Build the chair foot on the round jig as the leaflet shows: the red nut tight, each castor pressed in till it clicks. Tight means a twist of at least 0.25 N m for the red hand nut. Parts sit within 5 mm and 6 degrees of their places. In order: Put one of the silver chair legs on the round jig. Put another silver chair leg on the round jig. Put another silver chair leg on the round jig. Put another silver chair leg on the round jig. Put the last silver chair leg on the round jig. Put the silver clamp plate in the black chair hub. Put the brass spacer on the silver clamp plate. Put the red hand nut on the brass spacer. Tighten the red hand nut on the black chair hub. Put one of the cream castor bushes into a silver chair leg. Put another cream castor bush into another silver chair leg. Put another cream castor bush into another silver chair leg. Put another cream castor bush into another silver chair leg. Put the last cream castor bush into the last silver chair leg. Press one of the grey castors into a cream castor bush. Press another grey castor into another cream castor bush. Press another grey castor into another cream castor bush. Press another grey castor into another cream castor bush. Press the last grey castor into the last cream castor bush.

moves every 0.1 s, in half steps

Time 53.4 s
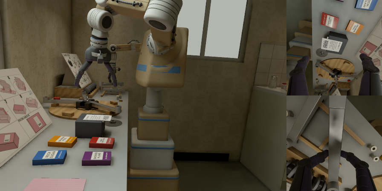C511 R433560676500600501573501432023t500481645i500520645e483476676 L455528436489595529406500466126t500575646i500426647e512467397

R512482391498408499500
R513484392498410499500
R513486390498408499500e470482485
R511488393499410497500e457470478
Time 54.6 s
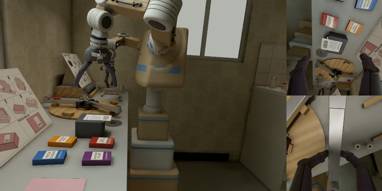C511 R439556609499600502533499594023t500481645i500520645e454465653 L455528436489595529406500466126t500575646i500426647e512467397

R513504392500410500500
R514506395498412499500
R511508396497412501500
R511512405497418501500
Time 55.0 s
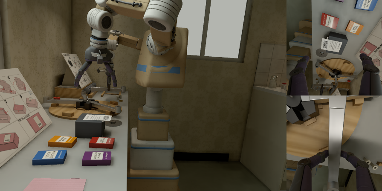C511 R441558586498600501468498595023t500481645i500520645e442464632 L455528436489595529406500466126t500575646i500426647e512467397

R511518425498432499500
R508522447498448499500e485510443
R503514474499472502500e492508470
R501502494e498500487
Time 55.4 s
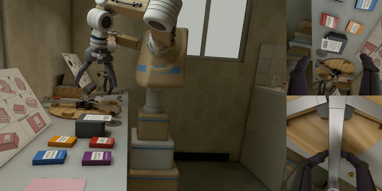C511 R442563574498600500435499576023t500481645i500520645e439466620 L455528436489595529406500466126t500575646i500426647e512467397

Rt500531484i500455471
hold
hold
hold
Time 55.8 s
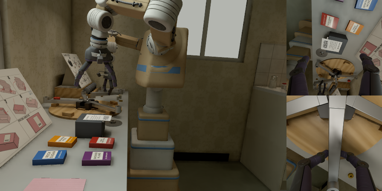C511 R442563574498600500435498576023t500481645i500520645e439466619 L455528436489595529406500466126t500575646i500426647e512467397

R501498503
R501500505
hold
hold
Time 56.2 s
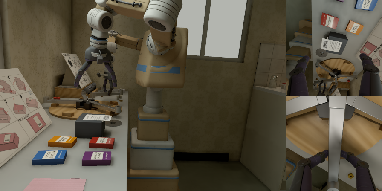C511 R442563574498600500435499576023t500481645i500520645e439466620 L455528436489595529406500466126t500575646i500426647e512467397

hold
R503506502
R503516502
R502516504501500498500
R502510504
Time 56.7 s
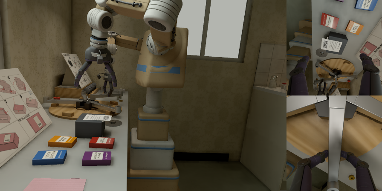C511 R442566574498600500435499576023t500481645i500520645e438469619 L455528436489595529406500466126t500575646i500426647e512467397

R503506502
R503504499
R500504500
R499506502
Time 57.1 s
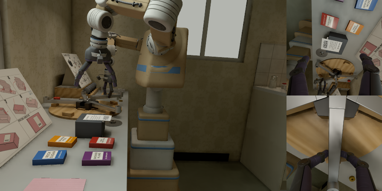C511 R442568574499600501435499576023t500481645i500520645e438470619 L455528436489595529406500466126t500575646i500426647e512467397

R499504502
hold
R502496501
hold
R502498501
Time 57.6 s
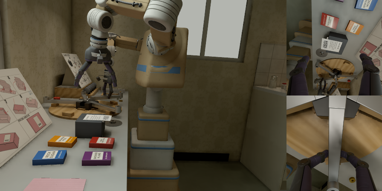C511 R442569574499600500435499576023t500481645i500520645e438471619 L455528436489595529406500466126t500575646i500426647e512467397

R502508501
R501520498
R503526499
R503524502500500500500t500524489i500463480
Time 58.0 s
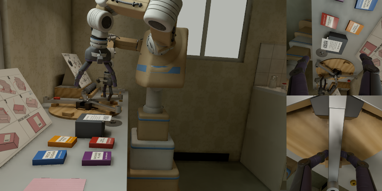C511 R442573573499600501435499576023t500481645i500520645e437474618 L455528436489595529406500466126t500575646i500426647e512467397

R501514503t500508497i500486495
Rt500499500i500501500
Rt500497500i500503500
Rt500497500i500504500
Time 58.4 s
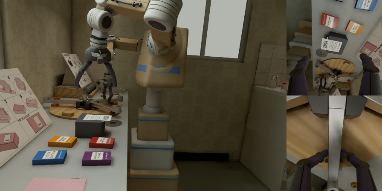C511 R442575573499600501435499576028t500478645i500522646e437476617 L455528436489595529406500466126t500575646i500426647e512467397

hold
R503498502
Rt500498500i500502500
Rt500498501i500502501
Rt500498501
Rt500498501
hold
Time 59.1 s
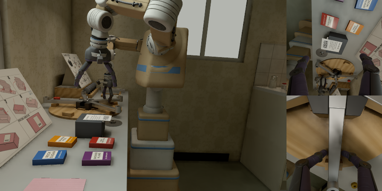C511 R442575573499600501435499576037t500473646i500527647e437476617 L455528436489595529406500466126t500575646i500426647e512467397

hold
R496472511500510500500t500498500i500501500
R490448529499526502500
R478446563498552503500t500499500
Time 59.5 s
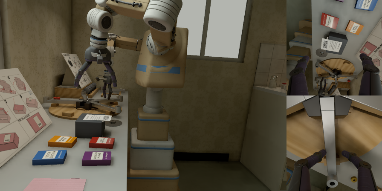C511 R440569577498600500445499584039t500471646i500527647e438472621 L455528436489595529406500466126t500575646i500426647e512467397

R467462594500574504500i500501500
R462476610498586503500
R463482613497588505500
R467486615496588507500e554496595
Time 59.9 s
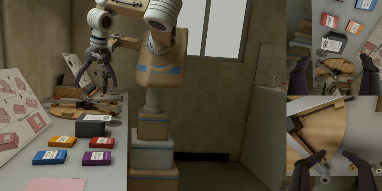C511 R432564600495600500505500600040t500471646i500528647e446469643 L455528436489595529406500466126t500575646i500426647e512467397

R471488615494588506500e560496588
R475490612494586506500e563504580
R477492616494588506500
R480494615493586505500
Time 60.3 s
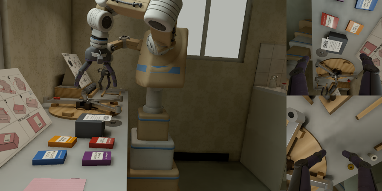C511 R426563624491600500563506577040t500471646i500528647e460470661 L455528436489595529406500466126t500575646i500426647e512467397

R483496617493588505500
R488496618490588506500
R492496615490586506500
R496498615490584506500
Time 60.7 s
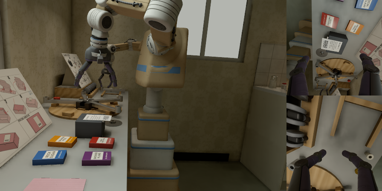C511 R423562648487599498596513523040t500471646i500528647e475475672 L455528436489595529406500466126t500575646i500426647e512467397

R498498616490586506500
R502500617487588506500
R507500617487588506500
R510502619485588505500
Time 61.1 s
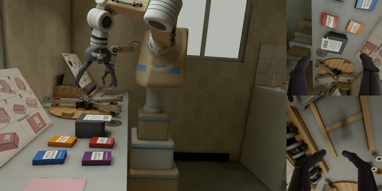C511 R423563673482598498590515459040t500471646i500528647e486479677 L455528436489595529406500466126t500575646i500426647e512467397

R512502615485584505500
R516504613485584505500
R518506614484586504500
R521510611483586506500
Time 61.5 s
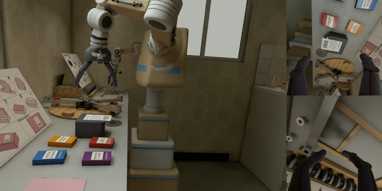C511 R427564698478598497548508413040t500471646i500528647e489481679 L455528436489595529406500466126t500575646i500426647e512467397

R523514605484580504500
R519518583486562504500e469504489
R514520556491544504500
R506512529496524502500
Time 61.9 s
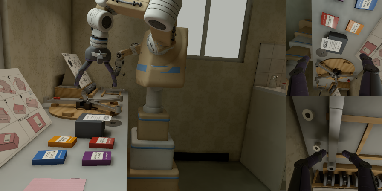C511 R430569714474597497509499400040t500471646i500528647e485482677 L455528436489595529406500466126t500575646i500426647e512467397

R504504509
hold
hold
hold
hold
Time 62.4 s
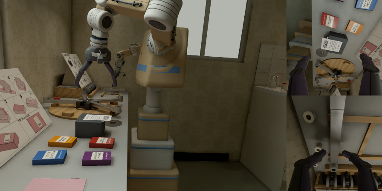C511 R430569714474597498507500400040t500471646i500528647e484483677 L455528436489595529406500466126t500575646i500426647e512467397

R502496497
R501496494
R501496494500502500500
hold
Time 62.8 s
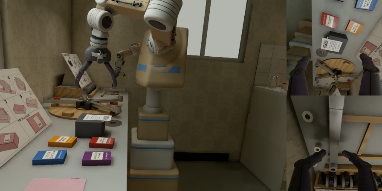C511 R430569714474597498507500400040t500471646i500528647e484483677 L455528436489595529406500466126t500575646i500426647e512467397

hold
R501518498
R500540500
R503546499500498500500
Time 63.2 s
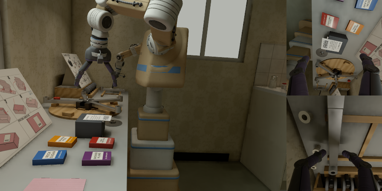C511 R430574713475597498507500400040t500471646i500528647e483485676 L455528436489595529406500466126t500575646i500426647e512467397

R503536499
R503518499
R503504499
hold
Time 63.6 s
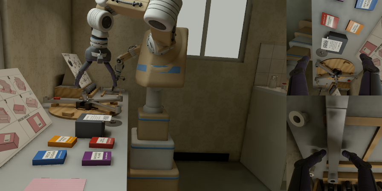C511 R430579714475597498508499400040t500471646i500528647e482487676 L455528436489595529406500466126t500575646i500426647e512467397

Rt500506500i500494500
Rt500512500i500488500
Rt500503499i500495499
Rt500514495i500480493
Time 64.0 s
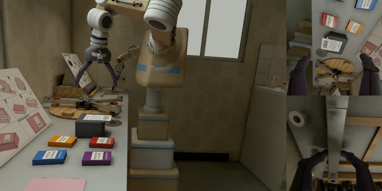C511 R430579714475597498507500400027t500478647i500522647e482487676 L455528436489595529406500466126t500575646i500426647e512467397

Rt500525488i500465481
Rt500533482i500455471
Ri500456472
Rt500532483i500455472
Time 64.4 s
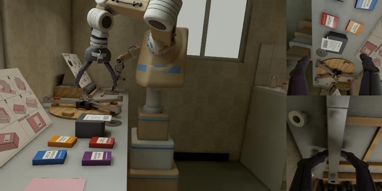C511 R430579714475597498508500400023t500480645i500520646e482487676 L455528436489595529406500466126t500575646i500426647e512467397

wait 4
R503492499
hold
hold
hold
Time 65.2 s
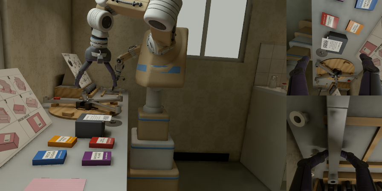C511 R430579714475597498508500400023t500480645i500520646e482487676 L455528436489595529406500466126t500575646i500426647e512467397

R501464498
R501438498
R502448497
R502474497
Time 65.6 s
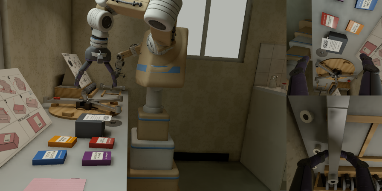C511 R430571714474597498507500400023t500480645i500520646e484484677 L455528436489595529406500466126t500575646i500426647e512467397

hold
hold
hold
R504494498
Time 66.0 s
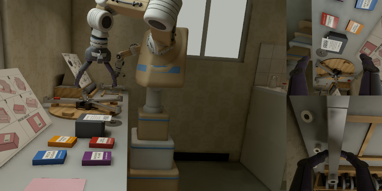C511 R430571714475597498508500400023t500480645i500520646e483483677 L455528436489595529406500466126t500575646i500426647e512467397

B499502500
B496509500
B493519500
B489529500
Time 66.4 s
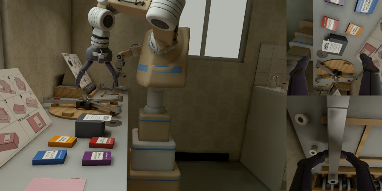C511 R432571709475597497508499400023t500480645i500520646e486483673 L457528431489595529406500466126t500575646i500426647e514467393

B485538500
B482545499
B480552499
B479555500
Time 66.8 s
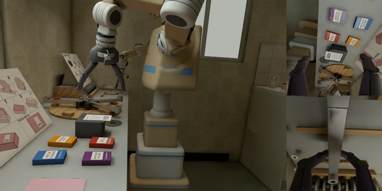C511 R442571690475597498507499400023t500480645i500520646e494483656 L466528412489595529406500466126t500575646i500426647e522467376

B477558500
B478557500
B479555500
B481549500
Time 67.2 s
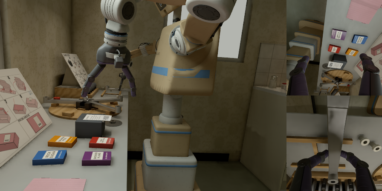C511 R452571667474597498507500400023t500480645i500520646e505483632 L477528389489595529406500466126t500575646i500426647e533467353

B482544499
B486535499
Rt500531484i500455471 B489527500
B494516500
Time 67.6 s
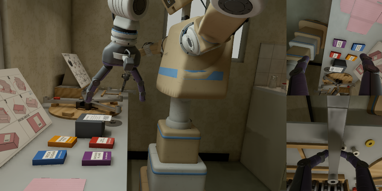C511 R459570653474597498507500400023t500480645i500520646e512483617 L483528375489595529406500466126t500575646i500426647e539467338

hold
hold
hold
hold
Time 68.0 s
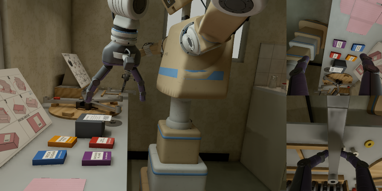C511 R459571653475597498507500400023t500480645i500520646e513483616 L483528376490595529406500466126t500575646i500426647e540467336

hold
hold
hold
hold
R498462487500494500500
